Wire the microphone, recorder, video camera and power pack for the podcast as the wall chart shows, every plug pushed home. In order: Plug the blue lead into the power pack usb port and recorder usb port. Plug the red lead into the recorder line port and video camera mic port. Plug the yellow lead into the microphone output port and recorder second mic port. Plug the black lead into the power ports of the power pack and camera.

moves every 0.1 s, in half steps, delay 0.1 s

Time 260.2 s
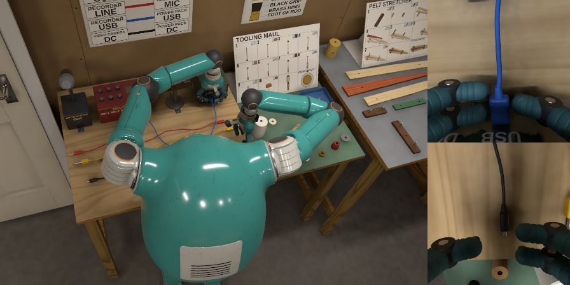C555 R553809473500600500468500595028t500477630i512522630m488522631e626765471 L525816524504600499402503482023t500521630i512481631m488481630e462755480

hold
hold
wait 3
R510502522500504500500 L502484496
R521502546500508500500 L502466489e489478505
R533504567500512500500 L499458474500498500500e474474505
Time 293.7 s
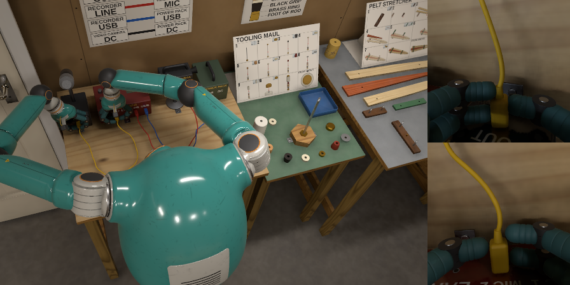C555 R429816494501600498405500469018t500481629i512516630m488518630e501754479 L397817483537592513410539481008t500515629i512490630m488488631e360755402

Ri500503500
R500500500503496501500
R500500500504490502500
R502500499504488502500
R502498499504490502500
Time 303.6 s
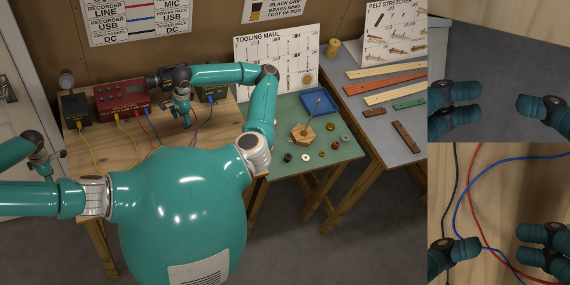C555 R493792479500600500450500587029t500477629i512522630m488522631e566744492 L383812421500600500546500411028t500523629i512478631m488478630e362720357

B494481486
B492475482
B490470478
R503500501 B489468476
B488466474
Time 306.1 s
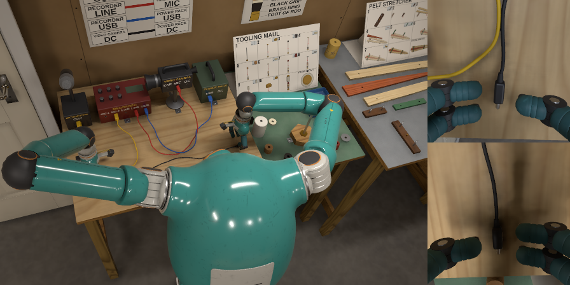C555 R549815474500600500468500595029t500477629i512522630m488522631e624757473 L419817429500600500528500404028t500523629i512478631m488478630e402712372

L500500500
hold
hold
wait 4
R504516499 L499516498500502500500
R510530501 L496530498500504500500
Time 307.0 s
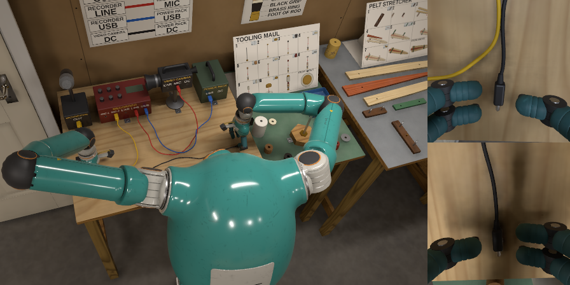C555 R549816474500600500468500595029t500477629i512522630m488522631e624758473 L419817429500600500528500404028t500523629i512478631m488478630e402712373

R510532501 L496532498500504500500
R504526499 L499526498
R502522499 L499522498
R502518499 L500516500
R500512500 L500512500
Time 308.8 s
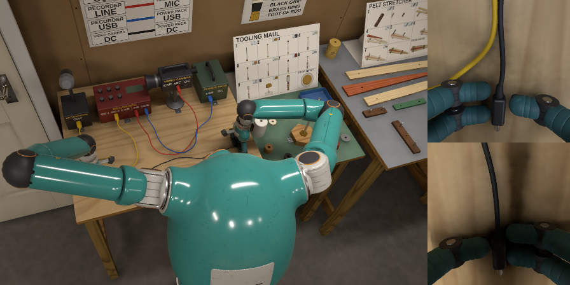C555 R551825474500600500468500595013t500483629i512514630m488514630e626763471 L418826429500600500526500403014t500517629i512485630m488486630e399717376

Rt500503501i500496501m500496501 L500504500t500496501i500504501m500504501
Rt500504501i500496501m500496501 Lt500496500i500505500m500505500
Rt500498500i500496500m500501500 Lt500501500i500505500m500501500
Rt500500499i500500499m500499499 Lt500501500i500501500
Rt500503498i500497498m500497498 Lt500499499i500501499m500502499
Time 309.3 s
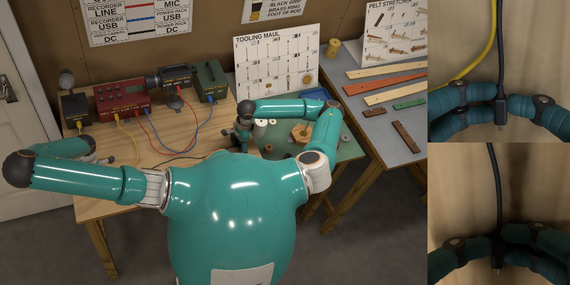C555 R551824474500600500468500595008t500485630i512510631m488511630e626762471 L418826429500600500526500403008t500515629i512491630m488490631e399717376

Rt500506497i500496498m500495498 Lt500496498i500501499m500503499
Rt500506498 Lt500494498i500502499
Lt500495498m500504499
Li500503499
Lt500495498m500505498
hold
R500500500 L500502500
R500494500 L500494500
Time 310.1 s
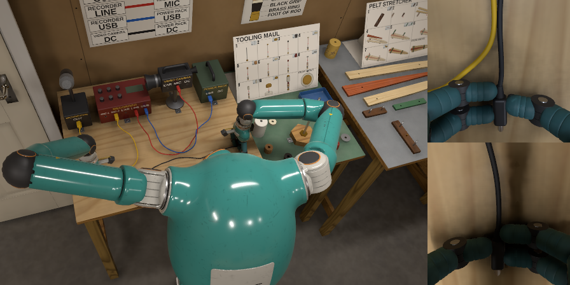C555 R551825474500600500468500595006t500486629i512509630m488510630e626763471 L418826429500600500526500403006t500514629i512491630m488490630e399717376

R500484500 L502482499500502500500
R500472500500496500500 L502464499500506500500
R502468499503492501500 L503452501497510499500
R500466500504482502500 L515438512494518499500
R498464504506472501500 L533432528493528497500
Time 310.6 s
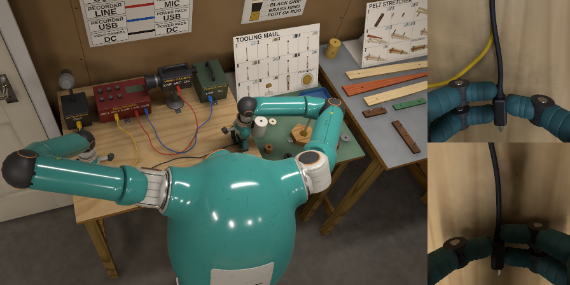C555 R551820474500600501465499594006t500487629i512509630m488511630e626760472 L419819429500600499522499402006t500514629i512490630m488490630e402713373

R496466512507466503500 L554442546492532498500
R494470521507466503500 L568458558490534499500
R491476530506466506500 L577468564490536499500
R489482534506466506500e503480501 L579472568490536499500
R490488535506466506500 L580474567490536499500e494584621
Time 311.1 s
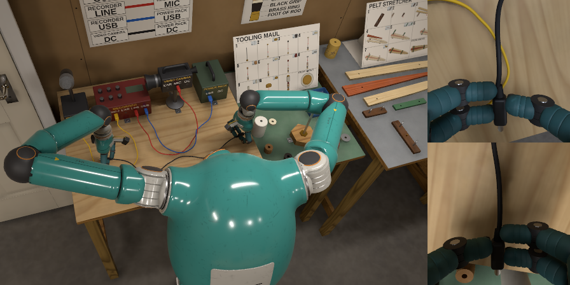C555 R550811478496600506439493579006t500487629i512509630m488511630e627754472 L433805441500600492492492401006t500514629i512490630m488490630e397723384

R488490537506466506500 L580474567491536501500
R488494537506466506500 L580474567489536502500
R489496538506466508500 L580474567491536504500
R489496538506466508500 L580472567492536503500e558530623
R489496538504466507500 L581472564492536503500e567496612
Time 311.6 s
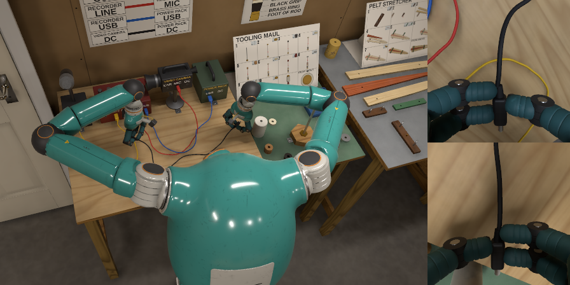C555 R546808488488599509418485555006t500487629i512509630m488511630e628752472 L455797459494599484460483410006t500514629i512490630m488490630e402742418

R488496537504464507500 L581474564492536503500e576468603
R488498537503464508500 L580474567493536504500e584452593
R489496538504466509500 L580472567493536504500e590442582
R488496539504466509500 L582470565493536504500e598436572
R489498538503466508500 L581474564496534505500e603440561
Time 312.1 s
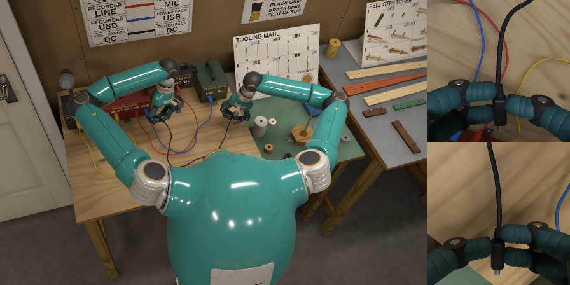C555 R543807499478597507406477526006t500487629i512509630m488511630e627752472 L476790476484597481433475430006t500514629i512490630m488490630e423733446

R488498539503466508500 L579474565496534505500e608448553
R488500539501466509500 L579474565496536505500e615460546
R488506537501464509500 L578480566497536507500e616472538
R489506538501464509500 L563496569497536507500e610486528
R488516537500466507500 L543522568497532507500e592512523
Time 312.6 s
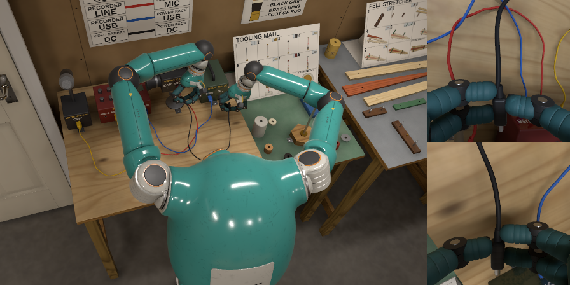C555 R540807509470595500405470494006t500487629i512509630m488511630e624754474 L497783494472594483416467457006t500514629i512490630m488490630e453721459

R489518534500468507500 L516534557501524504500
R489522531500468507500 L497538543502516503500
R492522527499476506500 L488532529501508502500
R491522523499486503500 L491524518
R494522521501494502500 L495512511
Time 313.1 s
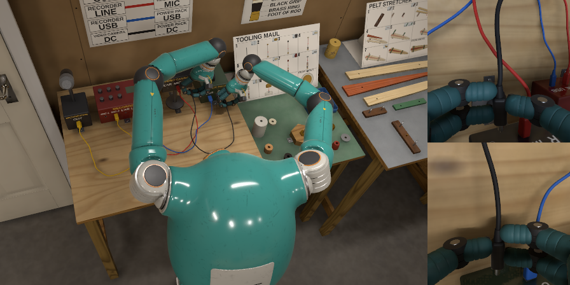C555 R537812518465593489413463468006t500487629i512509630m488511630e615759476 L502790508465593488411463475006t500514629i512490630m488490630e468726464

R495518518
R497510509
hold
hold
hold
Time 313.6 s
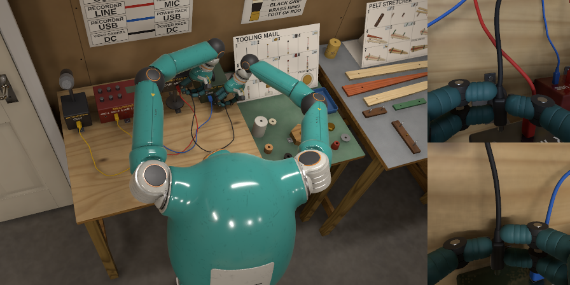C555 R536815521465593489414463465006t500487629i512509630m488511630e611761477 L501791509465593488411463475006t500514629i512490630m488490630e469727464

hold
hold
R500500500499498498500 L502502499
hold
R500500500500500500500
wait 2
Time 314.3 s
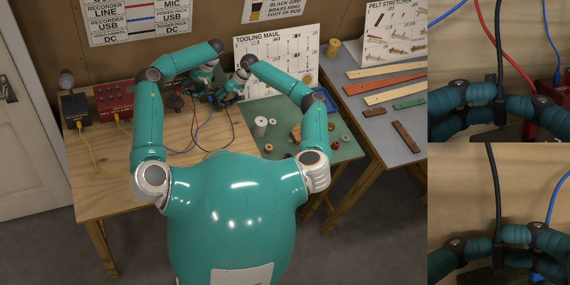C555 R536815521465593488414463465006t500487629i512509630m488511630e611760477 L502792509465593488411463475006t500514629i512490630m488490630e469727464

hold
R498500508498496501500 L501502509496504498500
R498500516498494501500 L501504516493506497500
R497498517 L498504516494504499500
R496498512 L496500512497502499500
L497500507
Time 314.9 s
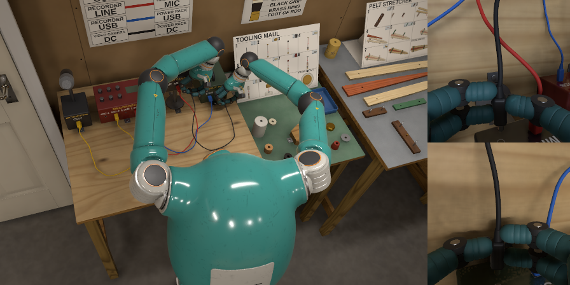C555 R536815524465593486415463463006t500487629i512509630m488511630e608760478 L502792512466593486409463478006t500514629i512490630m488490630e471729464

R498500501
hold
hold
R499500506500498500500 L497500507
R498500511 L496500512500502500500
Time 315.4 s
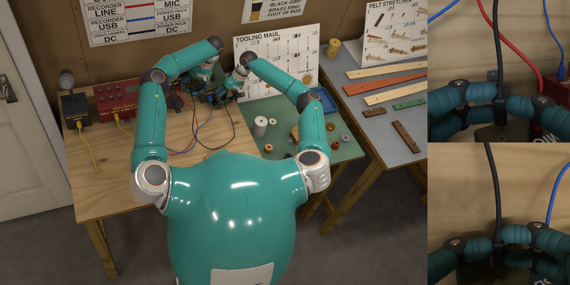C555 R535815524465593487415463463006t500487629i512509630m488511630e607760478 L501792512466593486409463479006t500514629i512490630m488490630e472729464

R496500512502498499500 L498500511
R497500509 L497500507
R497500507 L497500507
R497502507 L497500507
R497502509 L497500509
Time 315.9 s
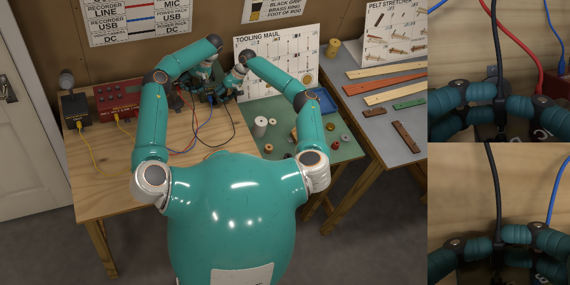C555 R534815527466593487415463462006t500486629i512509630m488510630e604760478 L501792515466593486409463480006t500514629i512490630m488490630e474730465

R496500512 L494500513
R496500515 L494502516
R495500518 L494502516
R494500521 L492502520
R493500522 L490502521
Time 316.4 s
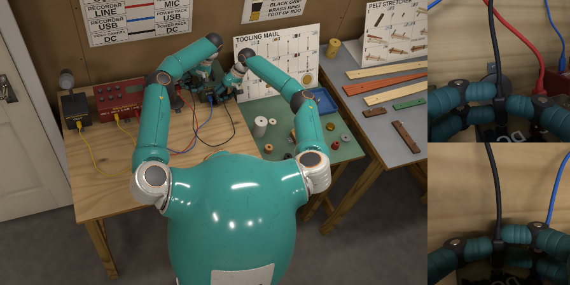C555 R534815528466593486415463462006t500487629i512509630m488511630e601760479 L500792516466593486409463480006t500514629i512490630m488490630e476731465

hold
L493500514i500505498
R497502514
hold
hold
R499502506 L496500505
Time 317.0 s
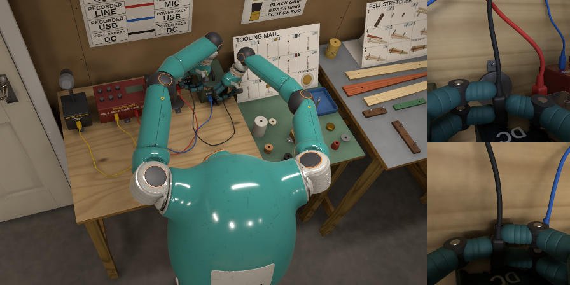C555 R533815529466593486415463461006t500487629i512509630m488510630e599759479 L500792517466593486409463480006t500514629i512490631m488490630e477732465

R502502499 L499500498
R502502499 L499502498
L499500498
hold
Rt500503498i500497499m500497499 L500500500
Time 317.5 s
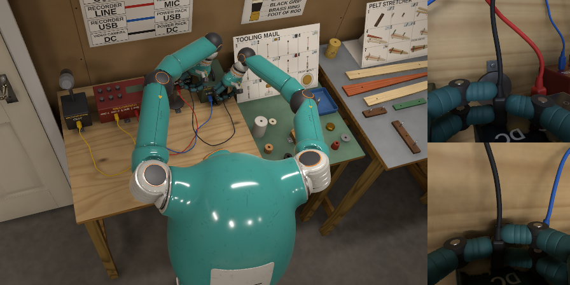C555 R533815529466593487415463462006t500487629i512509630m488510630e601760479 L500792517466593486409463480006t500514629i512490631m488490630e475731465

Lm500505498
Rt500500499i500501499m500500499 Lt500498499i500500499m500501499
Rt500495500i500508500m500507500 Lt500505501i500493500m500494500
Rt500491501i500512500m500511500 Lt500509500i500488500m500489500
Rt500491502i500512501m500511501 Lt500509500i500488500m500488500
Rt500494501i500507501m500507501 Lt500506500i500492500m500492500
Rt500498500m500503500 Li500497500
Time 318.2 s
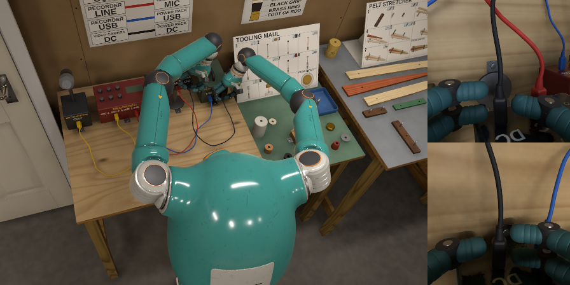C555 R534815529466593487415463462023t500479630i512519630m488519630e601760479 L500792517466593486409463480022t500521629i512481631m488481630e475731465

Lm500499500
hold
hold
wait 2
R508486497 L506486498
R516470494 L513472494
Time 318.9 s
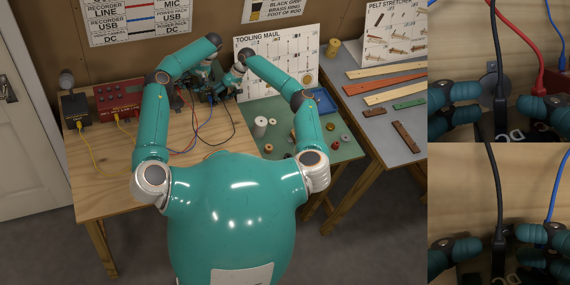C555 R534815529466593487415463462028t500477630i512522631m488522631e601760479 L500792517466593486409463480028t500524630i512478631m488478630e475731465

R529460486499500498500 L522462478e498468494
R541462471499502496500e558476493 L525462462501498497500
R552466451504504488500e575470486 L527466439505496489500
R558470435508504480500 L527478417508496483500
R554472423508504476500 L526488406508494480500
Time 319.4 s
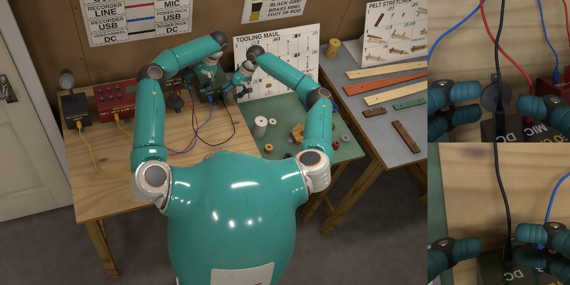C555 R544805521472595490412470463028t500477630i512522631m488522631e614754477 L506783506470595488408468477028t500524630i512478631m488478630e470723463

R547474416507506474500 L525500404507494481500
R539472414507506474500 L525504404508494480500e433486479
R535474419506504477500 L525508404507494478500e441488479
R527478432504504481500 L523508408507494481500
R519486449503504486500 L521508416506494484500
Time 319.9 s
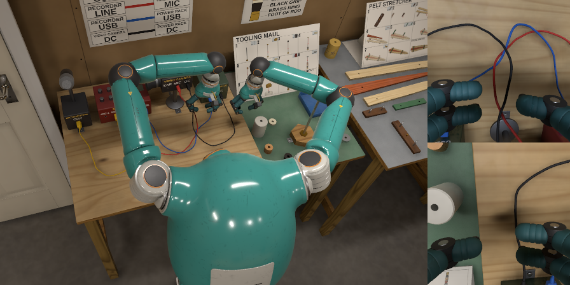C555 R556799499493600499406493466028t500477630i512522631m488522631e629746472 L513783480489599495405488471028t500524630i512478631m488478630e451718458

R513488465501502490500 L518506433504496485500
R511492476500500493500 L513504451504498488500
R506496487499500496500 L507504464502498492500
L507502474501498494500
L506502487
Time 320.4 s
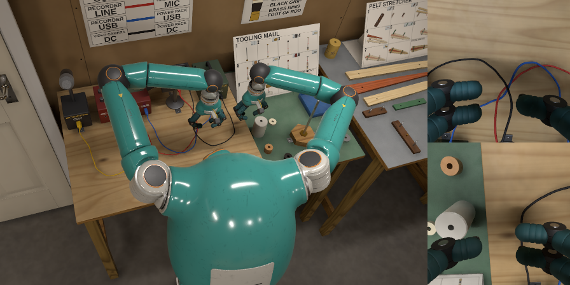C555 R559796492500600500405500467028t500477630i512522631m488522631e631743471 L517785465499600500405499468028t500524630i512478631m488478630e444718455

L502500496
hold
hold
hold
hold
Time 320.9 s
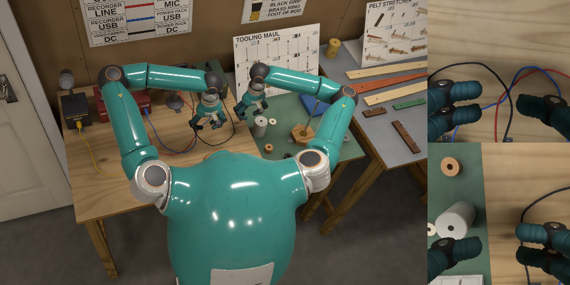C555 R559796492500600500406500467028t500477630i512522631m488522631e631743471 L518785464500600500405500468028t500524630i512478631m488478630e443718455

hold
hold
hold
hold
hold
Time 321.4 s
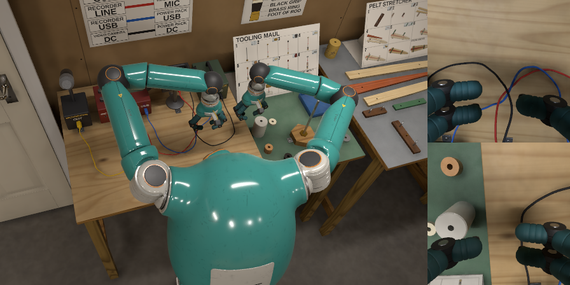C555 R559796492500600500406500467028t500477630i512522631m488522631e631743471 L518785464500600500405500468028t500524630i512478631m488478630e443718455

done
